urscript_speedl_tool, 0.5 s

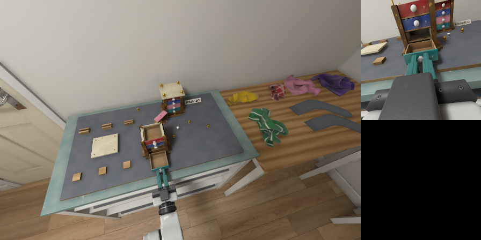R -85 635 187, -25 -1 97, 97 0 25, 13. Base. Camera 680, 0 80 60, 100 0 0

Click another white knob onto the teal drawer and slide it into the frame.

speedl(in_tool([-0.014, 0.000, 0.040, 0.02, 0.00, -0.02]), a=5)
rq_move(255)
set_base([0.000, 0.000, 0.000])
